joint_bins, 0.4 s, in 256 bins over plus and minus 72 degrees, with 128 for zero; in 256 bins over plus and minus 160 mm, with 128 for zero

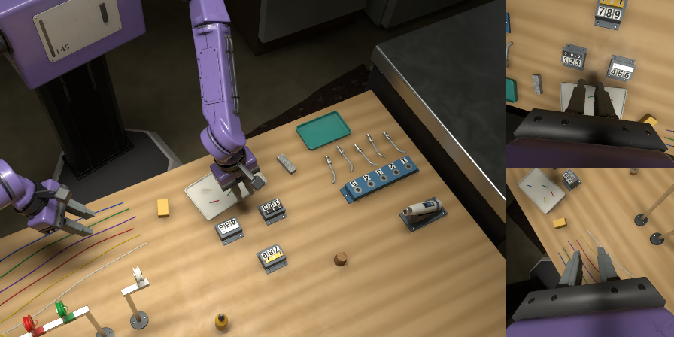R joints 150 63 20 118 112 41 -38, 506 -239 142, 34 46 -82, 80 -60 0, 30. L joints 122 -6 25 67 126 64 12, 632 95 96, 19 15 -97, -15 -97 -18, 20. Torso joints 727. Camera 1080 -311 1199, -37 36 -86, 63 78 5

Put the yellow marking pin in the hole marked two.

128 128 128 128 128 128 128 83 138 115 129 143 119 125 177 71 128
